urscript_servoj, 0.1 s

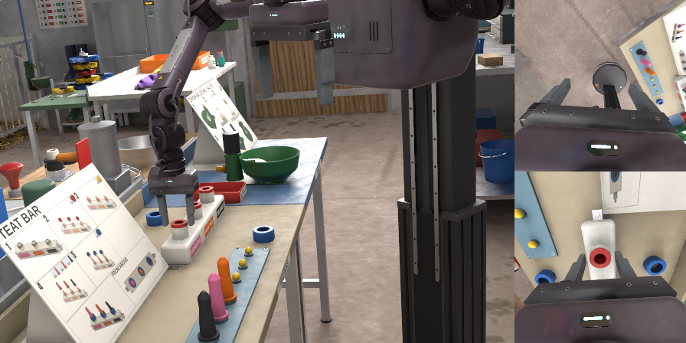R joints 60 87 -104 101 -46 -10 61, 299 -459 93, 0 0 -100, 64 -77 0, 54. L joints 140 34 -125 105 -78 37 152, 467 181 482, 0 0 -100, 0 -100 0, 110. Torso joints 899. Base. Camera 1075 862 639, -59 -76 -28, -77 63 -9
servoj([1.0391, 1.5124, -1.8227, 1.7711, -0.7972, -0.1691, 1.0706]) # right
rq_move(129) # right
servoj([2.4412, 0.6008, -2.1776, 1.8260, -1.3539, 0.6517, 2.6490]) # left
rq_move(0) # left
set_torso([0.899])
set_base([0.000, 0.000, 0.0000])

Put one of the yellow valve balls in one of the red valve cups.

servoj([1.0464, 1.5264, -1.8140, 1.7899, -0.8141, -0.1724, 1.0745]) # right
servoj([2.4414, 0.6017, -2.1776, 1.8269, -1.3539, 0.6514, 2.6492]) # left
set_base([0.000, 0.000, 0.0002])
